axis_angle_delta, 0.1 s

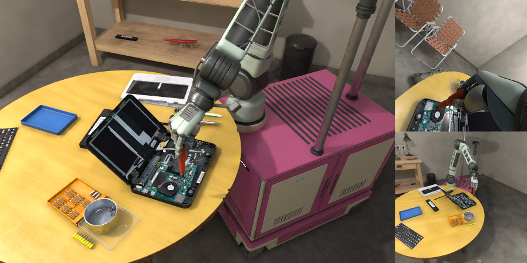R 694 304 942, 12 -3 -99, 92 38 11, 3, tips 14 33 104, 16 62 108, 4 34 54, -8 32 49, -18 32 45. Camera 917 862 1523, -32 -68 -66, -91 42 0

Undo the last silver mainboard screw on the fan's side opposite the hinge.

position: 0.1 -0.2 -0.1; rotation: -0.01 0.00 1.00 13.5; gripper: 0.0; thumb: 0.1 1.2 -0.4; index: 0.0 -1.3 -0.2; middle: 0.0 -0.1 0.2; ring: 0.0 0.0 0.0; little: 0.0 0.0 0.0
